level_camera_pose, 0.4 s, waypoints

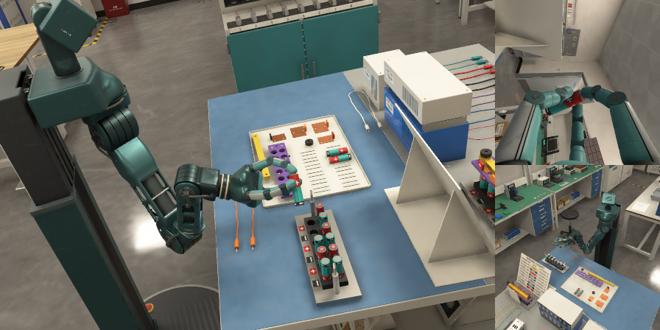R -10 613 806, 91 -28 -31, -37 -87 -33, 18, tips 0 -18 152, 13 8 152, -17 10 152. Base. Camera 880, -10 57 82, 98 18 0
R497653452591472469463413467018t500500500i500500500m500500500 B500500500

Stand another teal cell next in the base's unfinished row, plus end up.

R502671456588488454457437435004t499512494i492494496m513487492
